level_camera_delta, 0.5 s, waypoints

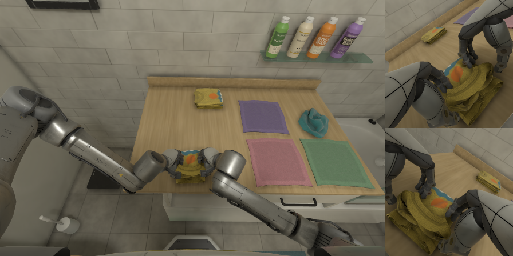R 64 705 327, -13 99 -9, -26 5 96, 51, tips 13 17 134, 25 84 135, 7 84 135, -11 85 132. L -51 705 320, 13 99 -9, -26 -5 -96, 51, tips 13 -17 134, 25 -84 135, 7 -84 135, -11 -85 131. Base. Head 0 52. Camera 1610, 2 79 61, 100 -2 0

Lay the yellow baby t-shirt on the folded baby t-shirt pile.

R500500490497500500500t500501500i500500500m500500500r500500500 L500500490497500500499t500500499i500499500m500500500r500500500
